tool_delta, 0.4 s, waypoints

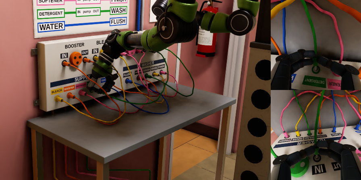R 97 323 1714, -31 94 13, -63 -10 -77, 4, tips 0 -10 126, 12 10 130, -12 13 132. L -130 459 1462, -9 97 25, -73 10 -67, 4, tips 0 10 126, 12 -11 130, -12 -12 132. Base. Camera 530, 1 29 96, 100 -4 0

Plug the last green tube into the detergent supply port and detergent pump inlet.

R478500506498503498496t500513492i500488493m500484490 L477503503501499500496t500483487i500516489m500519487 B500501500
